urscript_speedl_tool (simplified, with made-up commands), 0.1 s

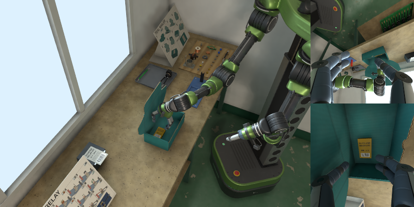R 28 1331 1036, -22 98 -2, 89 19 -42, 62, tips 0 -40 146, 12 39 146, -12 39 147. L 383 1158 823, -31 85 42, -88 -9 -46, 59, tips 0 38 146, 12 -37 146, -12 -38 147. Base. Camera 2243, 0 75 67, 100 0 0

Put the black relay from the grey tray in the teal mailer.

right: speedl(in_tool([0.214, 0.032, -0.037, 0.21, -0.02, 0.07]), a=5)
right: rq_move(150)
right: set_thumb([0.000, 0.000, 0.000])
right: set_index([0.000, 0.000, 0.000])
right: set_middle([0.000, 0.000, 0.000])
left: speedl(in_tool([0.000, 0.000, 0.000, 0.00, 0.00, 0.00]), a=5)
left: rq_move(135)
left: set_thumb([0.000, 0.000, 0.000])
left: set_index([0.000, 0.000, 0.000])
left: set_middle([0.000, 0.000, 0.000])
set_base([0.000, 0.000, 0.00])
